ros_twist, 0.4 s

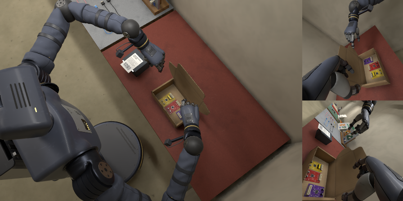R 522 -204 212, 46 20 -87, 35 86 39, 51, tips 15 1 124, 15 92 125, 6 44 74, -10 40 66, -22 39 60. L 519 37 275, 11 -6 -99, -23 97 -8, 20, tips 15 -22 124, 15 -71 125, 6 -44 74, -10 -40 66, -22 -39 59. Base. Camera 263 -318 1115, 16 27 -95, 80 -60 -4

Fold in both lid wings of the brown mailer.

right_twist: {linear: {x: 0.036, y: -0.027, z: 0.025}, angular: {x: -0.29, y: -0.18, z: 0.61}}
right_gripper: {position: 0.038}
right_thumb: {thumb_x: 0.000, thumb_y: 0.025, thumb_z: 0.000}
right_index: {index_x: 0.000, index_y: -0.014, index_z: 0.000}
right_middle: {middle_x: 0.000, middle_y: 0.000, middle_z: 0.000}
right_ring: {ring_x: 0.000, ring_y: 0.000, ring_z: 0.000}
right_little: {little_x: 0.000, little_y: 0.000, little_z: 0.000}
left_twist: {linear: {x: 0.054, y: -0.013, z: 0.033}, angular: {x: -0.04, y: -0.15, z: -0.47}}
left_gripper: {position: 0.020}
left_thumb: {thumb_x: 0.000, thumb_y: 0.000, thumb_z: 0.000}
left_index: {index_x: 0.000, index_y: 0.000, index_z: 0.000}
left_middle: {middle_x: 0.000, middle_y: 0.000, middle_z: 0.000}
left_ring: {ring_x: 0.000, ring_y: 0.000, ring_z: 0.000}
left_little: {little_x: 0.000, little_y: 0.000, little_z: 0.000}
cmd_vel: {linear: {x: 0.000, y: 0.000}, angular: {z: 0.000}}
